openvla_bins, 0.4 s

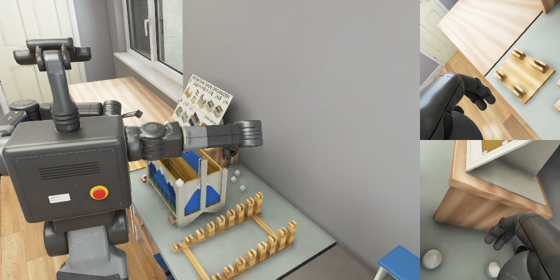R 86 109 1490, -4 87 48, -11 -48 87, 60, tips 15 9 124, 24 84 125, 6 84 125, -10 40 66, -22 39 59. L -402 4 1308, -6 86 51, 28 51 -82, 60, tips 15 -9 124, 24 -84 125, 6 -84 125, -10 -40 66, -21 -39 59. Base. Camera 1719, 4 -87 -49

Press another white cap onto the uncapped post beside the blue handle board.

154 167 147 128 139 133 159 128 128 128 128 128 128 128 128 128 128 128 128 128 128 128 128 128 128 128 128 128 159 128 128 128 128 128 128 128 128 128 128 128 128 128 128 128 128 128 128
